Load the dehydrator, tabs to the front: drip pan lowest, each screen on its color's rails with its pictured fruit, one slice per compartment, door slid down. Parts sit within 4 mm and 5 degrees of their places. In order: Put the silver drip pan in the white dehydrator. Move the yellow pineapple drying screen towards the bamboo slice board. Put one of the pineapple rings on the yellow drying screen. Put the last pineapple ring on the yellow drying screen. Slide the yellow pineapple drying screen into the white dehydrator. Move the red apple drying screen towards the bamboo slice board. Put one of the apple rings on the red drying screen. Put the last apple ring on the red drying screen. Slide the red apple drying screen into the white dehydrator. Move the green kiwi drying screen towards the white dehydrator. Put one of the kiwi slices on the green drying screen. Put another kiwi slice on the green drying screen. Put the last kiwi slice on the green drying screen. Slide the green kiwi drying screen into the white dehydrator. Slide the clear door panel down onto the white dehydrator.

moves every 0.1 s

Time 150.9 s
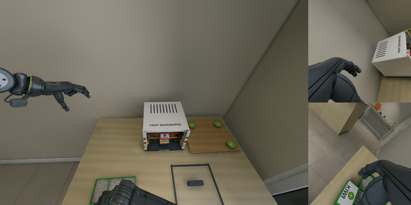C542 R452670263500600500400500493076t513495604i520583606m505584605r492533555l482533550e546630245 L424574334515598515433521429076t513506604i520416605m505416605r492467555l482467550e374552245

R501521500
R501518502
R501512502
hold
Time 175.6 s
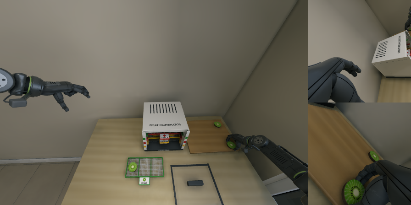C542 R629673341500600500479500598048t513504605i520565605m505565606r492534555l482533550e616595256 L423574333515598515433521429076t513506604i520416605m505416605r492467555l482467550e373552244

R499497499t500506500r500500498l501500498
R498487498t500506500i500499500m500498499r500500497
R494475496i500497500l501500498
R478470489500499499500m500497500
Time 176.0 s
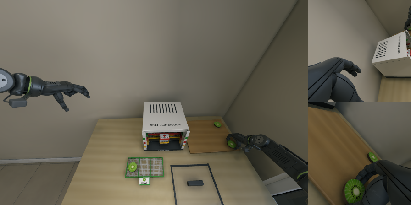C542 R628670341500600500479500598047t513507605i520566605m505566605r492534552l483533548e618592254 L423574333515598515433521429076t513506604i520416605m505416605r492467555l482467550e373552244

R457473481500498500500r499501499l500501499
R437483473500497500500
R425492468500497501500
R419497465500496502500
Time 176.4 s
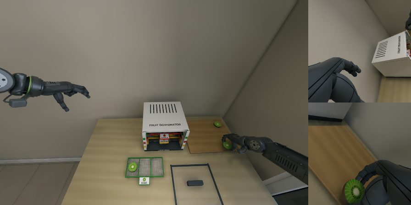C542 R615664335502600500477501597046t513507605i520565605m505565605r491534551l482534547e625582248 L423574333515598515432521429076t513506604i520416605m505416605r492467555l482467550e373552245

R417498465500496502500
R417499465500496501500
R418499466501497501500
R419499467501497501500
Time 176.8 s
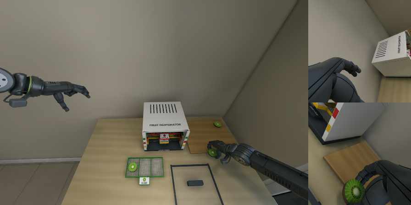C542 R585663322501600500472501596045t513507605i520565605m505565605r491535551l482534547e624586242 L423574333515598515433521429076t513506604i520416605m505416605r492467555l482467550e373552245

R419498469500497501500
R418498473500497501500
R417499477500497500500t501505500i500497500m500497500r500500499l500500499
R415499483500497500500
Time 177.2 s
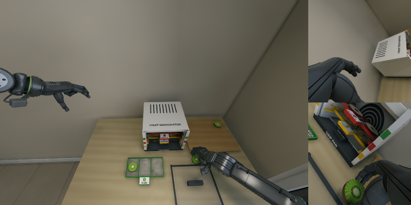C542 R558663313500600500469500595045t513507605i520565606m505565605r491535551l482534546e615601238 L423574334515598515433521429076t513506604i520416605m505416605r492467555l482467550e373552245

R414499488500496501500
R413498492500496501500
R413499494500496501500
R413499495
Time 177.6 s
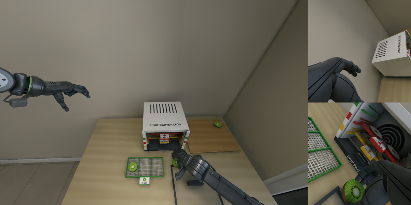C542 R529663310500600500466500594044t513508605i520564606m505564606r491534550l482534546e596619240 L423574334515598515433521429076t513506604i520416605m505416605r492467555l482467550e373552245

R414499495500497500500
R415499495500496500500
R419501495
R434509496501497501500t499506499i500497499m500497499
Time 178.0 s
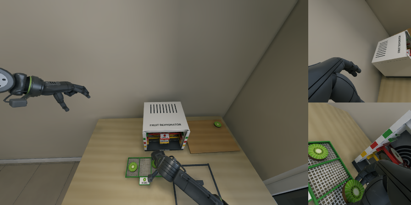C542 R501664308501600499462501593043t513508605i520564606m505564606r491534550l482534546e572629245 L423574333515598515433521429076t513506604i520416605m505416605r492467555l482467550e374552245

R453519496501498501500e462506507
R474525497
R489525498500499501500
R498517499
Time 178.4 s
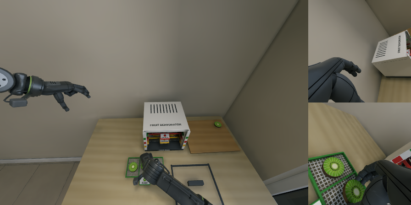C542 R489669308501600500461500592042t513508604i520563605m505564605r491534550l482534546e563630246 L424574333515598515433521429076t513506604i520416605m505416605r492467555l482467550e374552245

R501509499
Rt501505500
hold
hold
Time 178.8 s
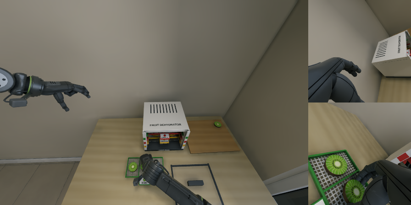C542 R488673308500600500461500592042t513509604i520563605m505564605r491534550l482534546e562630246 L423574333515598515433521429076t513506604i520416605m505416605r492467555l482467550e374552245

hold
hold
hold
R502500499
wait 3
R501501500
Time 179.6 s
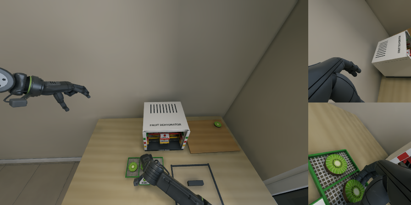C542 R488673307500600500461500592042t513509604i520563605m505563605r491534550l482534546e563630246 L423574333515598515433521429076t513506604i520416605m505416605r492467555l482467550e374552245

R501503501
R500505501
R501506500
hold
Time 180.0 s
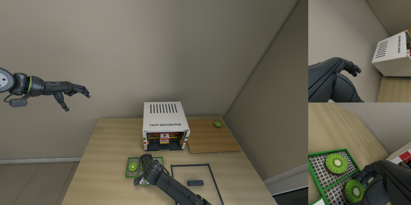C542 R488675308500600500461500592042t513509604i520563605m505563605r491534550l482534546e562630246 L423574333515598515433521429076t513506604i520416605m505416605r492467555l482467550e374552245

R501502499
hold
hold
hold
Rt501502500i500499500m500499500
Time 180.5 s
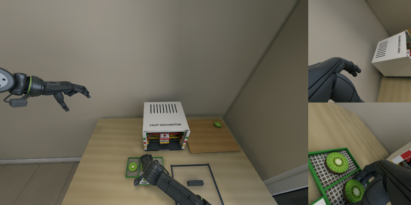C542 R488675308500600500461500592042t513509604i520563605m505563605r491534550l482534546e562630246 L423574333515598515433521429076t513506604i520416605m505416605r492467555l482467550e374552245

Rt500499500i500500501m500499500
Ri500501500m500501500
R501499499t500498500i500502500m500502500
Rt500498500i500503500m500503500
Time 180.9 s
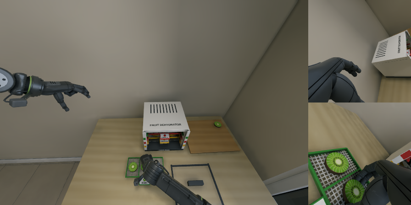C542 R488675308500600500461500592045t513507604i520565605m505565605r491534550l482534546e562630246 L423574333515598515433521429076t513506604i520416605m505416605r492467555l482467550e374552245

Rt500497500i500503500m500503500
Rt500493500i500510500m500510500r500500502l500500501
Rt499495500l500499502
Rt499499500r500501503
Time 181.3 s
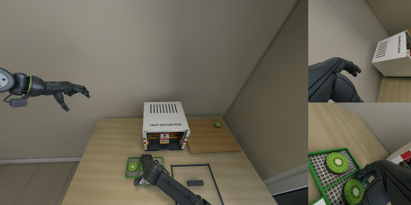C542 R488675308500600500461500592060t513501604i520574605m505574606r492534552l482533547e562630246 L423574333515598515433521429076t513506604i520416605m505416605r492467555l482467550e374552245

Rr500500502l501499502
Rr500500502
Rl500500501
R501499499r500500501l500500501
hold
R501492499r500499501l500500501
R502481499
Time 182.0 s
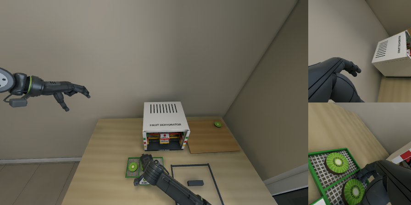C542 R488675308500600500461500592060t512503604i520575605m505575605r492534555l482532550e562630246 L423574333515598515433521429076t513506604i520416605m505416605r492467555l482467550e374552245

R513472500500502500500
R532469501500506500500
R553474501500510500500
R571483501500513500500e547491484
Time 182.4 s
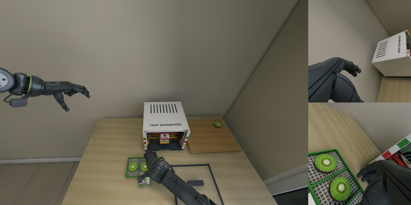C542 R494667308500600500464500593060t512503604i520575605m505575605r492534555l482532550e568630245 L424574333515598515433521429076t513506604i520416605m505416605r492467555l482467550e374552245

R582491502500515499500e554486481
R587495502500516499500e557482479
R588496502500517499500e556478478
R588497503500517500500
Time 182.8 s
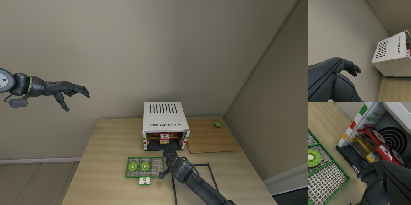C542 R523663310500600500482500598060t512503604i520575605m505575605r492534555l482532550e586625238 L423574334515598515433521429076t513506604i520416605m505416605r492467555l482467550e373552245

R588497505500517500500
R588497509500517499500
R586497516500517499500
R583497526500517499500
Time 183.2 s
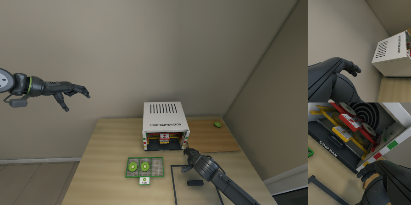C542 R552662313500600500501500600060t512503604i520575605m505575605r492534555l482532550e602615232 L423574334515598515433521429076t513506604i520416605m505416605r492467555l482467550e373552245

R579497536501517499500e526478511
R575497544501517499500
R572496550501517499500
R571496552500516500500
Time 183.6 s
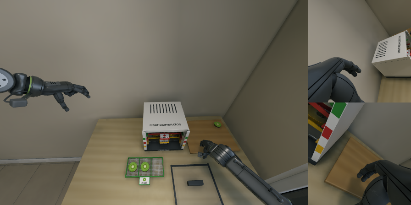C542 R576662326500600500520500598060t512503604i520575605m505575605r492534555l482532550e609609237 L423574334515598515433521429076t513506604i520416605m505416605r492467555l482467550e373552245

R570496553500516500500
R569496553500516500500
R569496553501517499500
R568496553501517499500
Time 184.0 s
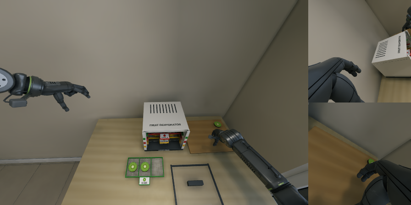C542 R599661344499600499538501593060t512503604i520575605m505575605r492534555l482532550e608608249 L423574333515598515433521429076t513506604i520416605m505416605r492467555l482467550e373552245

R566497551501516499500
R562497548501515499500
R553498541501513499500
R541498531500510499500
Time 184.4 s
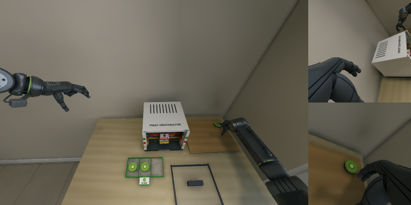C542 R620660360499600500553500585060t512503604i520575605m505575605r492534555l482532550e604605266 L423574333515598515433521429076t513506604i520416605m505416605r492467555l482467550e373552244

R526498520500506499500
R513498510
hold
hold
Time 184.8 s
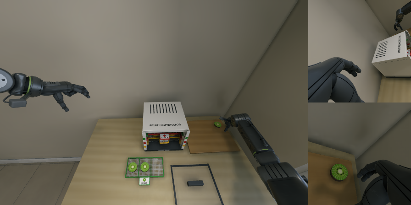C542 R627659366500600500558501582060t512503604i520575605m505575605r492534555l482532550e601603273 L423574333515598515433521429076t513506604i520416605m505416605r492467555l482467550e373552244

hold
hold
hold
hold
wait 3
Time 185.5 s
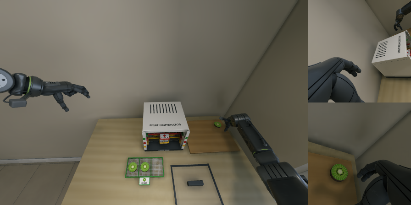C542 R627659366500600500558500582060t512503604i520575605m505575605r492534555l482532550e601603273 L423574333515598515433521429076t513506604i520416605m505416605r492467555l482467550e373552244

R500500499 B500496504
B499484517
B499470533
R504501499 B499460543
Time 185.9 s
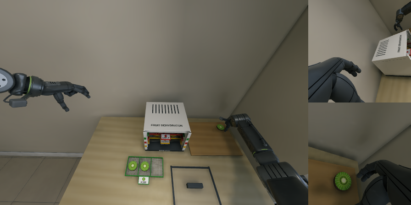C542 R628659366501600500558500582060t512503604i520575605m505575605r492534555l482532550e602603271 L424575333515598515433521429076t513506604i520416605m505416605r492467555l482467550e374552246

B500461541
B499471531
B500486515
hold
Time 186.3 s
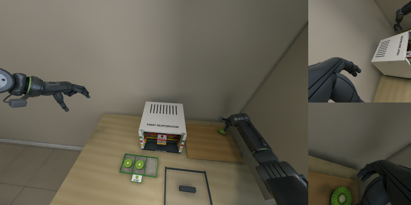C542 R625661366499600500558501582060t512503604i520575605m505575605r492534555l482532550e597603274 L422573333514598515432520429076t513506604i520416605m505416605r492467555l482467550e369552244

hold
hold
hold
hold
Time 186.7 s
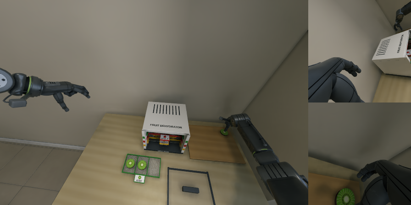C542 R628659366501600500558500582060t512503604i520575605m505575605r492534555l482532550e603603273 L424574333515598515433521429076t513506604i520416605m505416605r492467555l482467550e375552244

hold
hold
hold
hold
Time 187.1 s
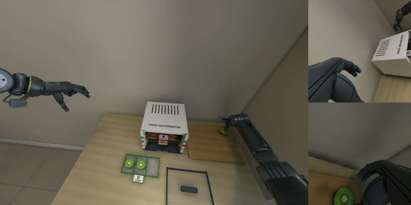C542 R627660366500600500558500582060t512503604i520575605m505575605r492534555l482532550e601603273 L423574333515598515432521429076t513506604i520416605m505416605r492467555l482467550e373552244

hold
hold
hold
R502511497t500498500i500503500m500503500
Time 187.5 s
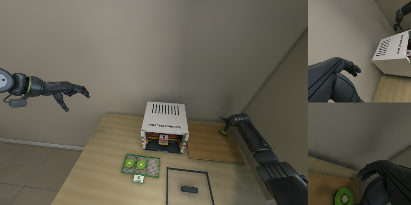C542 R627660366500600500558500582060t512503604i520575605m505575605r492534555l482532550e601603273 L423574333515598515433521429076t513506604i520416605m505416605r492467555l482467550e373552244

R502521495t500496500i500504500m500504500
R502528495500501500500t500497500
R502529495
R501526497
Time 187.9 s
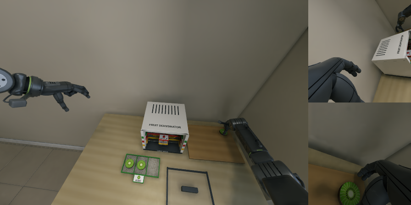C542 R628669365500600500558500581066t512500604i520579605m506579605r492534555l482532550e598604275 L423574333515598515433521429076t513506604i520416605m505416605r492467555l482467550e373552244

R501522498
R500514498
hold
hold
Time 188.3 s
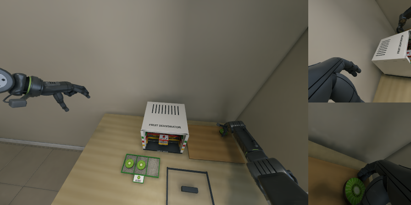C542 R628673365500600500558500581066t512500604i520579605m506579605r492534555l482532550e596604277 L423574333515598515433521429076t513506604i520416605m505416605r492467555l482467550e373552244

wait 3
Rt500506500i500495500m500495500
hold
Ri500495500m500495500
Rt500505500i500495500m500495500
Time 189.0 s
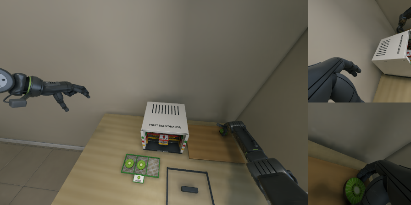C542 R628673365500600500558500581057t512505604i520574605m505575605r492534555l482532550e596605277 L423574333515598515433521429076t513506604i520416605m505416605r492467555l482467550e373552244

Rt500505500i500495500m500495500
Rt500505500i500495500m500495500
Rt500504500i500495500m500495500
Rt500499500i499500500m500495500
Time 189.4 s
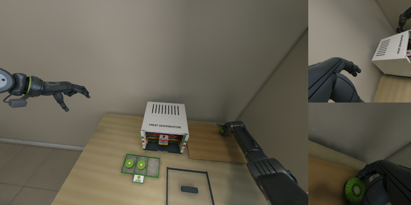C542 R628673365500600500558500581048t512509604i520569605m505570605r492534555l482532550e596605277 L423574333515598515433521429076t513506604i520416605m505416605r492467555l482467550e373552244

Ri500501500m500495500
Rt500503500i500499500m500499500
Rt501507500i500497500r500501498l501501498
Rr500500497
R499493499t500506500m500499500
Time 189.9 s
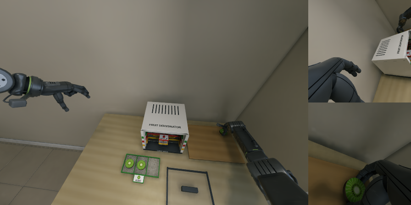C542 R628673365500600500558500581047t513510605i520569605m505569605r492534553l482533548e596605277 L423574333515598515433521429076t513506604i520416605m505416605r492467555l482467550e373552244

R498481498i500497500m500498500r500500498l500500498
R489472490500497500500r500501498
R473471476500494500500
R455477461500490501500
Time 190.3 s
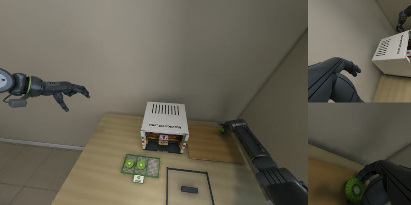C542 R623665361501600500556500583046t512510605i520569606m505569606r492535551l482533547e600606269 L423574333515598515432521429076t513506604i520416605m505416605r492467555l482467550e373552244

R442486450500487501500
R435494444500485501500
R432498442500485501500i499497499m500497499l500501499e514503446
R431500442499485501500
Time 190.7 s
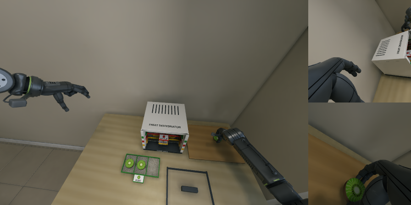C542 R602663344501600501542499591045t512510605i520568605m505568605r492535551l482534546e607609250 L423574333515598515433521429076t513506604i520416605m505416605r492467555l482467550e373552245

R431500442499484501500
R431501442499484501500
R431500442499484501500
R431500442499485501500
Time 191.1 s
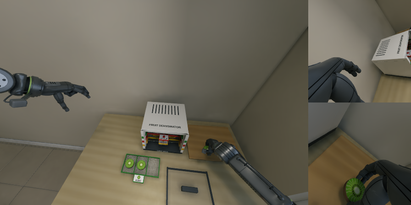C542 R580663325501600500525500597044t512511605i519568605m505567605r492535551l482534546e608610236 L423574333515598515433521429076t513506604i520416605m505416605r492467555l482467550e373552245

R430500443500485501500t500505499
R427500448500485501500e487510476
R424500455500484501500e480516485
R419500468499484501500e470523497
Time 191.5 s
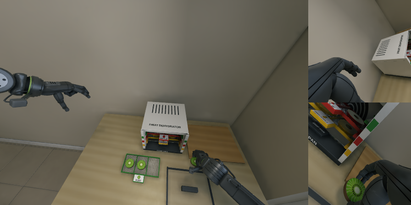C542 R556663309501600501508499600043t512511604i519568605m505567605r492535551l482534546e604613227 L423574334515598515433521429076t513506604i520416605m505416605r492467555l482467550e373552245

R416500481499484501500e459530508
R413499493500484501500e451533518
R412499501500484501500e446532525
R412499505500484501500e443528529
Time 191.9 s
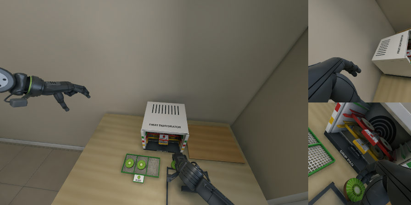C542 R528663306500600500490500600043t512512604i519568605m505567605r492535551l482534546e589623231 L423574334515598515433521429076t513506604i520416605m505416605r492467555l482467550e374552245

R413499506500485501500i501497500m500497500e441523531
R424505505500486501500
R441514504500489501500
R462523502500493501500
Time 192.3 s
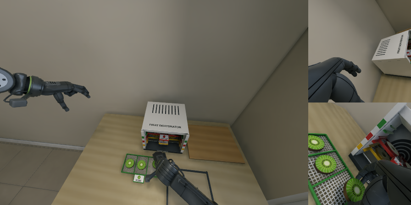C542 R506665308500600500477500597043t512512604i521567605m506567605r492535551l482534546e572629240 L423574333515598515433521429076t513506604i520416605m505416605r492467555l482467550e374552245

R480526501500496501500
R492522500
hold
hold
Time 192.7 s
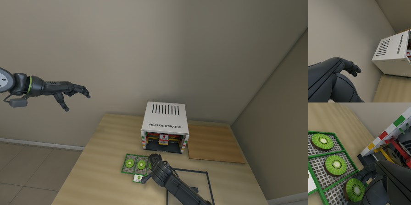C542 R500673308500600500474500596042t512512604i521567605m506567605r492535551l482534546e568630241 L423574333515598515433521429076t513506604i520416605m505416605r492467555l482467550e374552245

R501501499
hold
hold
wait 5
R502502499
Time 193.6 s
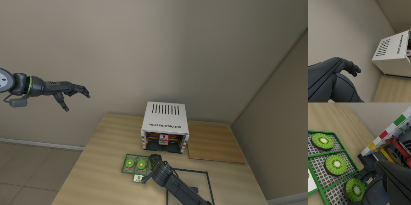C542 R500673308500600500474500596042t512512604i521567605m506567605r492535551l482534546e568630240 L423574334515598515433521429076t513506604i520416605m505416605r492467555l482467550e374552245

R502505499
R502507499
R501507499
R501505499t500505500i499498500
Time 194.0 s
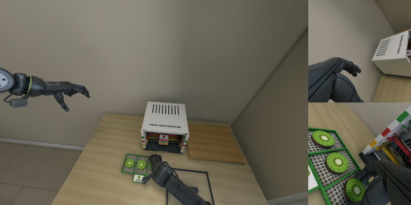C542 R501675308500600500474500596042t512512604i521566605m506567605r492535551l482534546e568630240 L423574333515598515433521429076t513506604i520416605m505416605r492467555l482467550e374552245

hold
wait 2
Rt500504500
Rt500501500i500499500m500499500
Rt500499500i500501500m500501500
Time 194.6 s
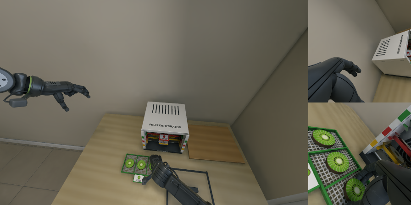C542 R501675308500600500474500596042t512512604i520567605m506567605r492535551l482534546e568630240 L423574334515598515433521429076t513506604i520416605m505416605r492467555l482467550e374552245

Rt500499500i500502500m500502500
Rt500498500i500503500m500502500
Rt500497500i500503500m500503500
Rt500494500i500505500m500506500r500500501l500500501
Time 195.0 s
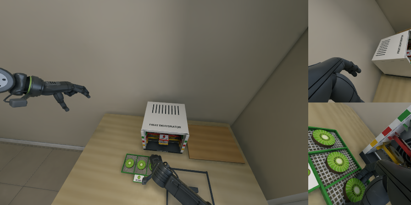C542 R501675308500600500474500596047t512509604i520570605m506569605r492535551l482534546e568630240 L423574334515598515433521429076t513506604i520416605m505416605r492467555l482467550e374552245

Rt500493500i500506500m500507500r500500502l500499502
Rm500505500
Rr500500502l501499502
Rr500500502l501499502
R501499499l500500501
